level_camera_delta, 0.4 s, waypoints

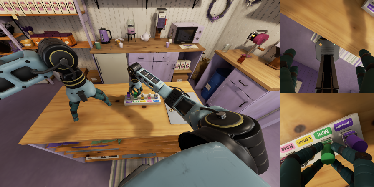R -34 540 508, 0 100 1, -94 0 34, 13, tips 19 -14 131, 19 15 131, -19 15 131, -19 -15 131. L -198 323 225, 0 100 0, 84 0 54, 112, tips 19 66 131, 19 -66 131, -19 -66 131, -19 66 131. Head -33 47. Camera 636, 0 73 68, 100 0 0

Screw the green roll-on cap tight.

R499488501500463500519t500490500i500509500m500509500r500491500 L500500500500500500500
